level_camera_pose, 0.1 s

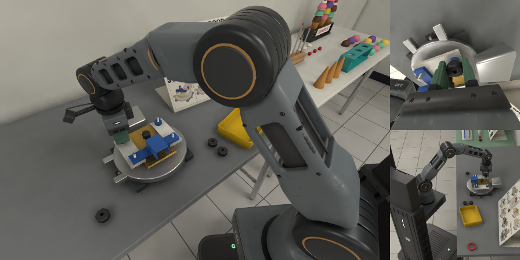R -209 431 403, 0 100 0, -47 -1 88, 30. Base. Camera 529, 1 71 70, 100 -2 0
R448608351500600500453499588030 B500500500

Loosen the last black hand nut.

R448607351500600500418499557000
